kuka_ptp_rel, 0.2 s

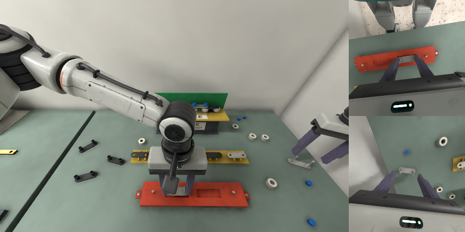R joints 98 73 -101 92 -88 86 -144, 451 -453 67, 0 0 -100, 29 96 0, 78. L joints 106 15 -107 118 105 -70 102, 288 17 62, -12 -1 -99, -10 100 0, 58. Torso joints 309. Base. Camera 153 8 484, 73 8 -68, 11 -99 0

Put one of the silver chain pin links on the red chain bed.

R: PTP_REL {A1 -0.03, A2 0.03, A3 0.00, A4 -0.03, A5 0.01, A6 -0.04, A7 -0.06}
L: PTP_REL {A1 -1.13, A2 -0.86, A3 -0.80, A4 -0.78, A5 -1.09, A6 0.55, A7 -0.12}
L: GRIP(44.4)
